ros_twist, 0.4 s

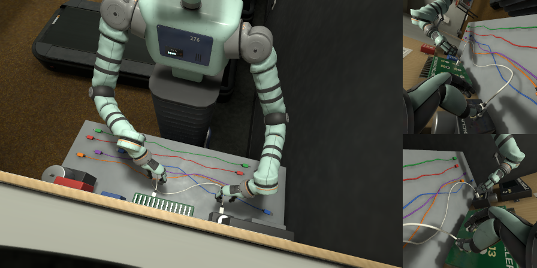R 484 -6 147, 38 -6 -92, 16 99 0, 25, tips 13 20 105, 20 58 106, 5 58 105. L 496 280 135, 36 4 -93, -8 100 1, 25, tips 13 -21 105, 20 -59 106, 5 -59 105. Base. Camera 625 134 960, -42 -1 -91, -21 97 9

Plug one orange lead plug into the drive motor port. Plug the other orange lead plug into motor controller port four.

right_twist: {linear: {x: -0.082, y: -0.156, z: 0.017}, angular: {x: -0.03, y: -0.09, z: -0.72}}
right_gripper: {position: 0.025}
right_thumb: {thumb_x: 0.000, thumb_y: 0.000, thumb_z: 0.000}
right_index: {index_x: 0.000, index_y: 0.000, index_z: 0.000}
right_middle: {middle_x: 0.000, middle_y: 0.000, middle_z: 0.000}
left_twist: {linear: {x: -0.104, y: 0.013, z: 0.030}, angular: {x: 0.01, y: -0.12, z: 0.52}}
left_gripper: {position: 0.025}
left_thumb: {thumb_x: 0.000, thumb_y: 0.000, thumb_z: 0.000}
left_index: {index_x: 0.000, index_y: 0.000, index_z: 0.000}
left_middle: {middle_x: 0.000, middle_y: 0.000, middle_z: 0.000}
cmd_vel: {linear: {x: 0.000, y: 0.000}, angular: {z: 0.000}}
